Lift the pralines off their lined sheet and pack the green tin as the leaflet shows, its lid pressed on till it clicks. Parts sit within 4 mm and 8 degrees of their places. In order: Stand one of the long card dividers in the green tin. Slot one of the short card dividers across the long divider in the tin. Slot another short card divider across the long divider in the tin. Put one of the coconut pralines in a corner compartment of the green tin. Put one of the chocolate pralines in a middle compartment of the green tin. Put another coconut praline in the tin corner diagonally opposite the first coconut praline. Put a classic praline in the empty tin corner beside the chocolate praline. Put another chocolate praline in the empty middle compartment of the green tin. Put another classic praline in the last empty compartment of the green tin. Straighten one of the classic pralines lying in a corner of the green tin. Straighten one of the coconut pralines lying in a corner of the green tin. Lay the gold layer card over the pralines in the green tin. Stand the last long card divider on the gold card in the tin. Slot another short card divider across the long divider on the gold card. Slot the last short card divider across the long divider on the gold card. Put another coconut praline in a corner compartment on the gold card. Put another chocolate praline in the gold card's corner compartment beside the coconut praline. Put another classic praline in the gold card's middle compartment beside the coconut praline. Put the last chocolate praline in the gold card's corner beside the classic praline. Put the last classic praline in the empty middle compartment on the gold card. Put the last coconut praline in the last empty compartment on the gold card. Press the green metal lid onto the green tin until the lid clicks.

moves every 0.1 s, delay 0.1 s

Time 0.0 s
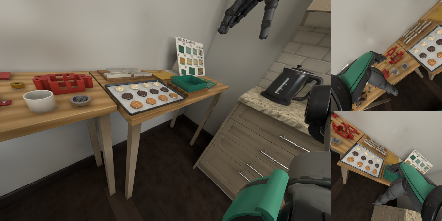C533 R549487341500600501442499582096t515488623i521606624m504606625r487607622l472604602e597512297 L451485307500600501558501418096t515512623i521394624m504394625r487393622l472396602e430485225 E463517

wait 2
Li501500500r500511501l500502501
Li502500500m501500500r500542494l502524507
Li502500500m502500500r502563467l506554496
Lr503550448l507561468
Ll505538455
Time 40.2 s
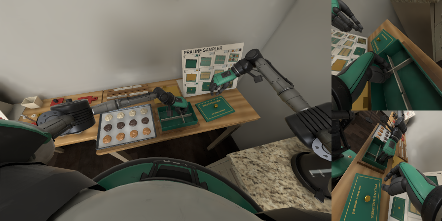C556 R568615355499600499400499496002t515534624i516559625m506543574r490540566l478539560e593563278 L523644343508600503403509477000t515461624i524446625m506446625r490457556l478458551e426577295 E508556

L500501500t500502500i499498500m500498500
Lt500502500i500498500m500498500
Lt500506500i500494500m500494500r500501501l500501501
Li500494500m500494500r500501502
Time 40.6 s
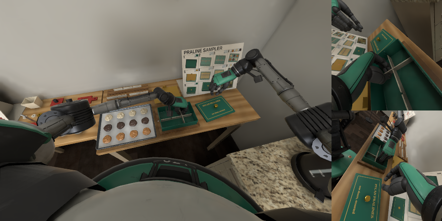C556 R568615355499600499400499496002t515534624i516559625m506543574r490540566l478539560e593563278 L523644343508600503403509477004t515463624i523444626m506444625r490457556l478458551e426577295 E508556

Li500495500m500495500r500502506l501502505
Lr500501504l501501503
Li501499500r500503504l501501506
Lr500502503
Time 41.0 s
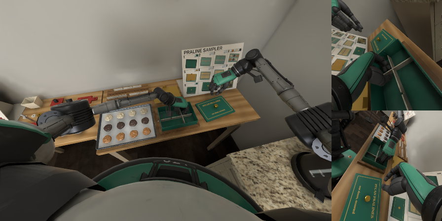C556 R568615355499600499400499496002t515534624i516559625m506543574r490540566l478539560e593563278 L523644343508600503403509477015t515468624i523438625m506438625r490460561l479460555e426577295 E508556

Lr500501503l500501504
hold
L500497500r500499501
L500487500r500499501e495493504
L498476500r500499501
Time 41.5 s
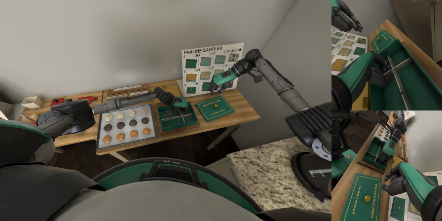C556 R568615355499600499400499496002t515534624i516559625m506543574r490540566l478539560e593563278 L523644343508600503403509477015t515468624i524438625m506438625r490461564l478461559e426577295 E508556

L492468501500497500500r500500501
L484466503499493500500
L470478507499488501500
L458492510499484501500
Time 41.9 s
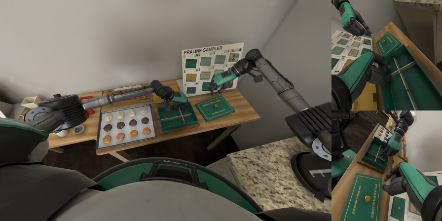C556 R568615355499600499400499496002t515534624i516559625m506543574r490540566l478539560e593563278 L519631343508600504404509472015t515468624i524438625m506438625r491460566l478461559e419572296 E508556

L453500510498481501500
L452500510498481500500
L452500510499481501500
L453500510499481501500
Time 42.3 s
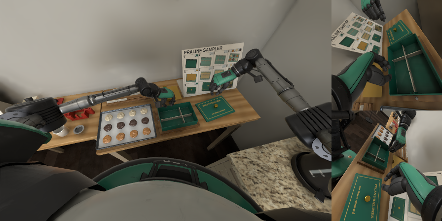C556 R568615355499600499400499496002t515534624i516559625m506543574r490540566l478539560e593563278 L500629348507600504415507448015t515468624i524438625m506438625r491460566l478461559e405569290 E508556

L453500510499481501500e476489485
L453500511499481501500
L453500511499481501500
L453500511498481501500
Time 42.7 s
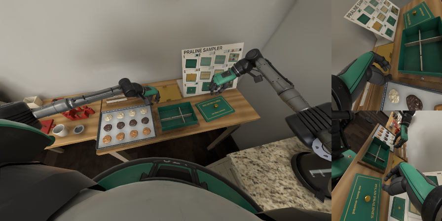C556 R568615355499600499400499496002t515534624i516559625m506543574r490540566l478539560e593563278 L479629352505600504434506425015t515468624i524438625m506438625r491460566l478461559e394565282 E508556

L453500511499481501500
L452501510499481501500
L452501510499481501500
L453501511499481501500
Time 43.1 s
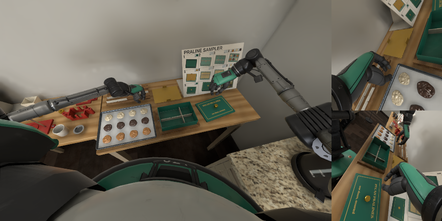C556 R568615355499600499400499496002t515534624i516559625m506543574r490540566l478539560e593563278 L458630357503600503458504409015t515468624i524438625m506438625r491460566l478461559e387561276 E508556

L453502511499481501500
L453503511499481501500
L453504511499481501500
L453504510499481501500
